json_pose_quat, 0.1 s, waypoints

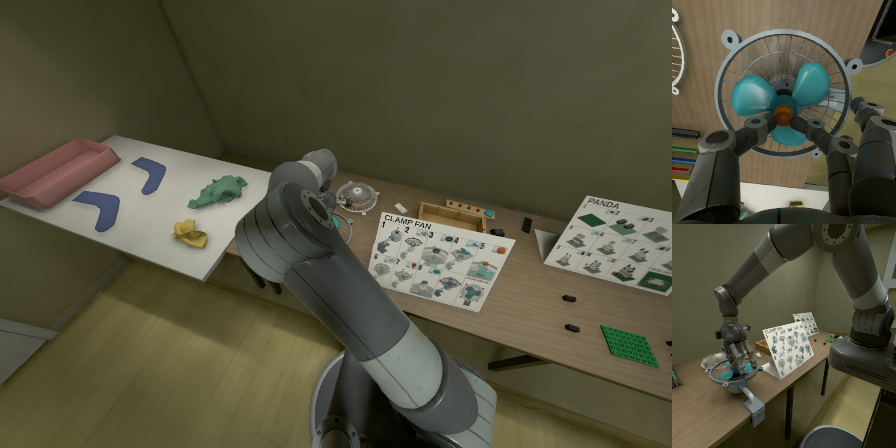R 487 394 166, 0 0 -100, -99 -13 0, 16, tips 0 -21 174, 30 94 176, 0 18 176, -30 94 176. Base. Camera 9 182 851, 58 20 -79, 32 -95 0
{"arm": {"position": [0.487, 0.394, 0.166], "rotation": [0.001, -0.751, 0.661, 0.001], "gripper": 0.016, "thumb": [0.000, -0.021, 0.174], "index": [0.030, 0.094, 0.176], "middle": [0.000, 0.018, 0.176], "ring": [-0.030, 0.094, 0.176]}, "base": [0.000, 0.000, 0.000]}

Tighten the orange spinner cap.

{"arm": {"position": [0.489, 0.391, 0.162], "rotation": [0.000, -0.749, 0.663, 0.000], "gripper": 0.001, "thumb": [0.000, 0.005, 0.162], "middle": [0.000, -0.021, 0.155]}, "base": [0.000, 0.000, -0.001]}
